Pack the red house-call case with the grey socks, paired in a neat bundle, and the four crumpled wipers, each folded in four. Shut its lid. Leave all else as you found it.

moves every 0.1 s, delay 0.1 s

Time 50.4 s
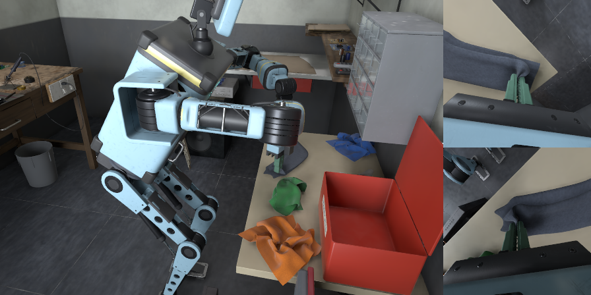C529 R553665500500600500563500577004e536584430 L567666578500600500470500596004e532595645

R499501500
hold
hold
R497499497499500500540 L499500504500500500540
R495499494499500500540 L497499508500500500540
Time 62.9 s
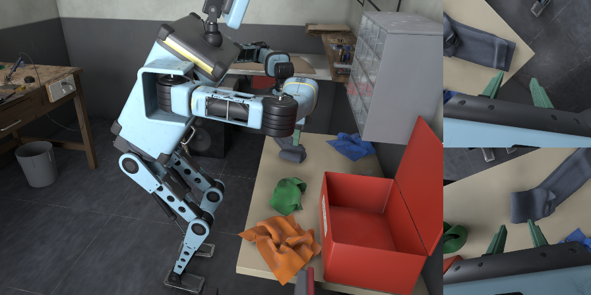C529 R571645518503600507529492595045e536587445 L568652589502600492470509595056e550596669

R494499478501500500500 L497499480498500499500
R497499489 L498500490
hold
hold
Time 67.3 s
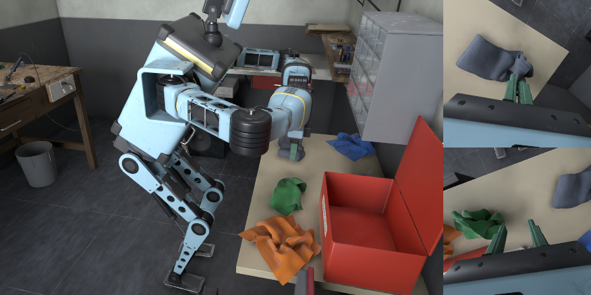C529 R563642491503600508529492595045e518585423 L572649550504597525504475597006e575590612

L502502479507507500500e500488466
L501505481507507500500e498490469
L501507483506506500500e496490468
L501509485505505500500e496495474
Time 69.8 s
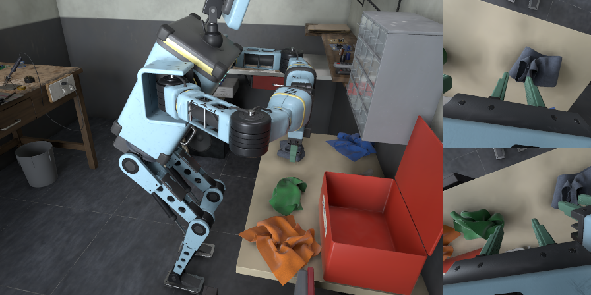C529 R563642491503600509529491595060e518586423 L571647526502600505523495597035e575585602

L515486532497499498500
L517491536498500497500e499492539
L517493538499500497500e497492539
R500500501 L517493537499500497500e495494539
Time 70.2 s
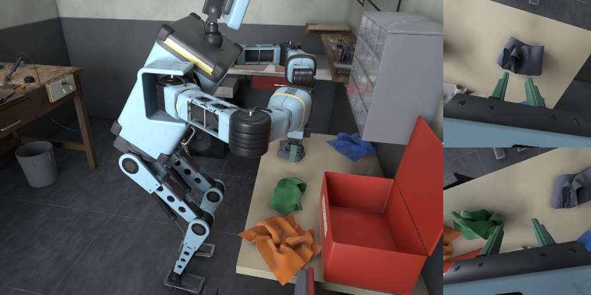C529 R563642491503600509529491595060e518586423 L577641540505600500522498597035e575582619

R502501511499500500500 L518493538499500496500
R504501523498501501500 L518492538499500496500
R506502536497502501500 L518493538499500497500
R508501545496503501500 L518493538499500497500
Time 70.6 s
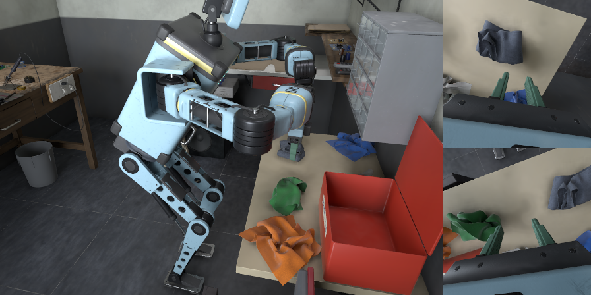C529 R564643497502600507530493595060e525586430 L585638556511599498522499598035e571581636

R508502548496503501500 L517493538499500496500e486497535
R508502547497503501500e530496544 L517493536499500496500e484495533
R506501537497502501500 L513494528499500497500
R504500526498502500500 L510495520
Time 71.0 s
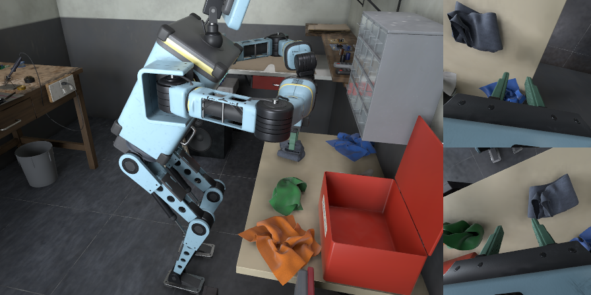C529 R568643517501600501534499594060e538584448 L592635571516599496522500597035e565580650

R501502512 L504500510
R501500503
L500500500
hold
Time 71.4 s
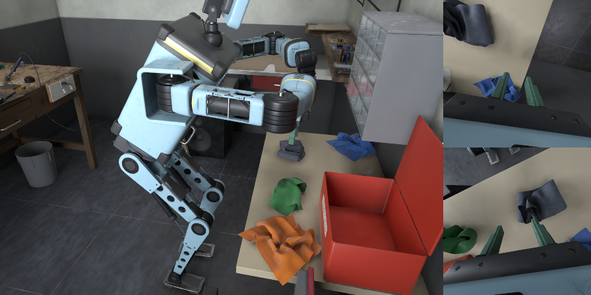C529 R569644522500600500536500593060e539585451 L594635575516599496522500597035e564580652

R500500502500499500488 L502500501
R501501508499497500500 L507501504
R503503515498494501500 L513502508500500501500
R505505524497490501500 L521503513500500503500
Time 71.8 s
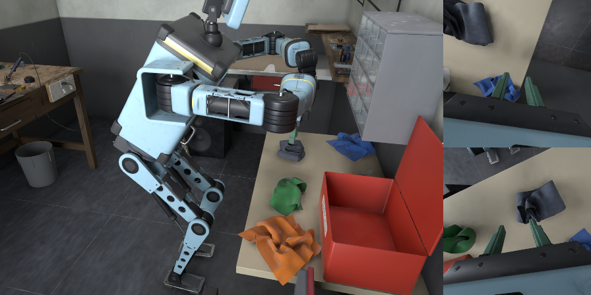C529 R569644524500600499533501595048e541585455 L596635576516599496522500597035e563580652

R506506530496488500500 L526504516501500504500
R506507532496487500500 L528504517501500504500
R506507532496487500500 L527504517501500503500
R506507532496487500500 L522503513501500503500
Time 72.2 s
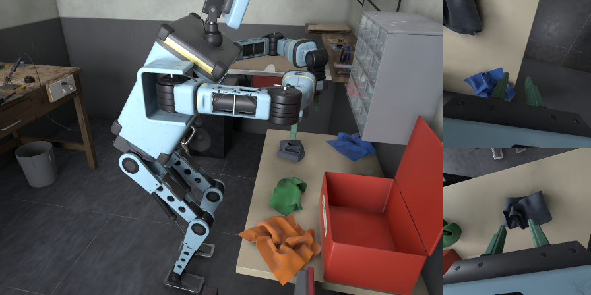C529 R572647537500600494515506599048e546586471 L607636583511599497522500598035e564582652

R506509531497487500500 L515502509
R504518524497488500500 L508501505
R503527516496490500500
R503532509497494500500
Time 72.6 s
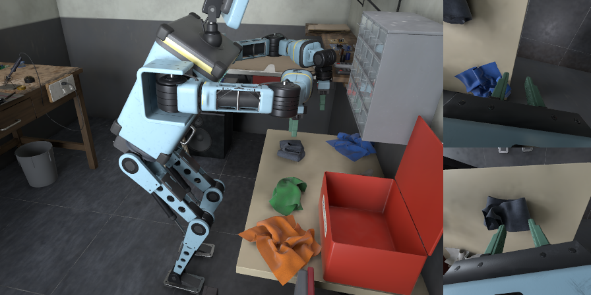C529 R574653548501599488497512599048e547589485 L612637586510600498523499597035e564582652

R502532504499497500500 L502500501
R501527501
R500519500
R501510500
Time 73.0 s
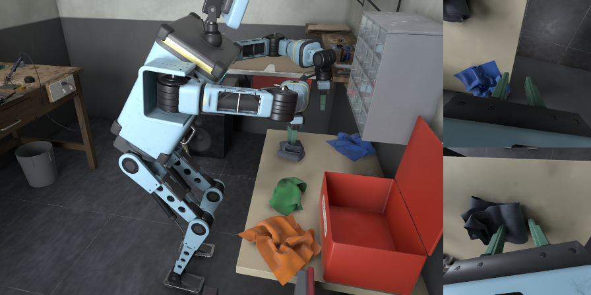C529 R575665550501599486492514599048e547595488 L612637586511599499523499597035e564582652

hold
hold
hold
hold
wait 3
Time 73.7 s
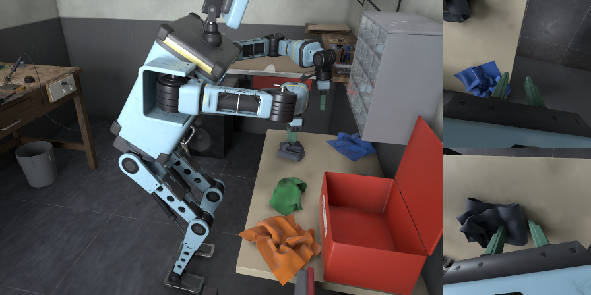C529 R575665550501599485493515599048e547595488 L612637586510599499523499597035e564582652

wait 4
R501505498501500500460
R501505497501500500460
R501506496501500501460
R500507498502500501490
R500508498502500500491
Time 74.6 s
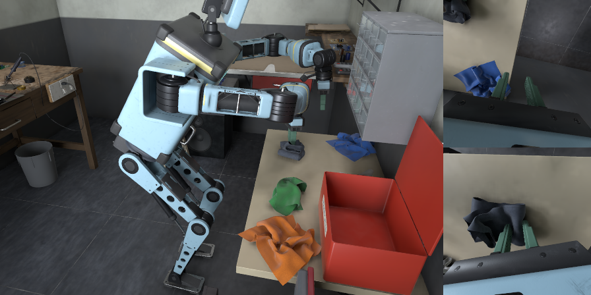C529 R575665549501599485492515599012e547595487 L612637586510599498523499597035e564582652

R501509496501500500492
R500508497500500501493
R500509498500500501495
R500509498500500500495
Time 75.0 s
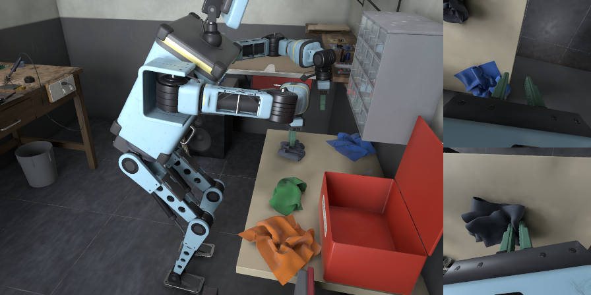C529 R575665549501599486492514599009e547595486 L612637586510599498523499597035e564582652

hold
hold
hold
R500501495502502501500
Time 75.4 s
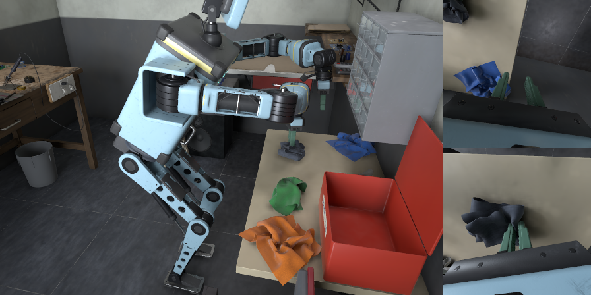C529 R575665548502599486492514599009e547595486 L612637586510599498523499597035e564582652

R499493492505504501500
R499483489507506500500
R499473488508508500500
R499468488507510501500
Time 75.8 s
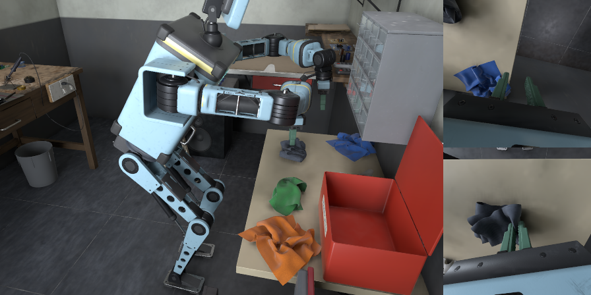C529 R574658544501600495500505600008e546592477 L612637586511599498523499597035e564582652

R498468488506511501500
R498469487503512500500
R499470486501514500500
R499471487500515501500
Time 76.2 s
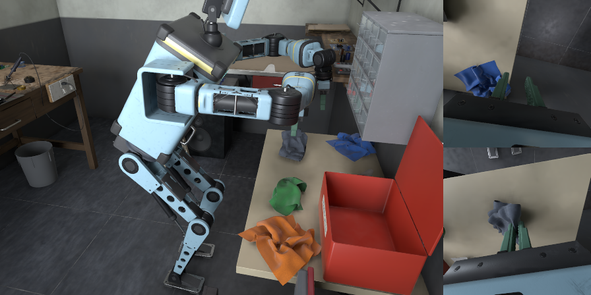C529 R573644539501600500518500598008e545586467 L612637586511599498523499597035e564582652

R500471487500516501500
R499471486500516501500e496479488
R499472487500514500500e496482489
R500478490500511500500e496487492 Le501497499
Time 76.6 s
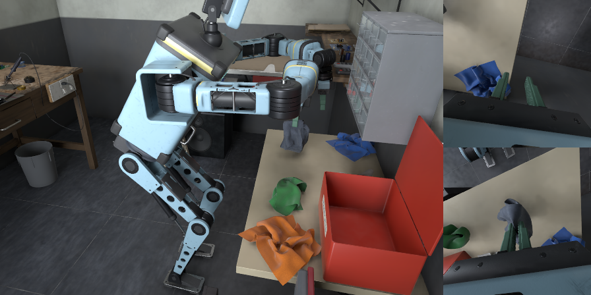C529 R572631533500600500539500592008e543578462 L612637586511599498523499597035e564582652

R500485493500508500500
R501492496500505500500
hold
hold
